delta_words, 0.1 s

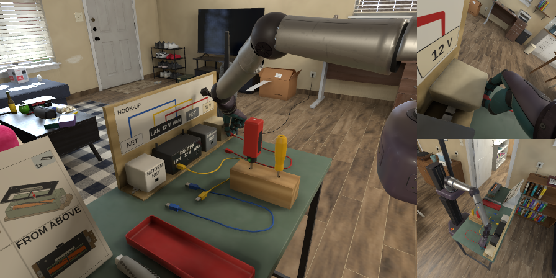R 81 458 1034, -11 99 10, 66 0 76, 8, tips 12 35 124, 22 57 125, 7 59 125, -10 43 56, -22 41 51. Base. Camera 1261, -1 43 90, 100 2 0

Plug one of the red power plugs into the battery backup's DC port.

R left 11 away 2 cw 1 close 8t508529486i499484493m498484492r500500500l501499500 B500500500
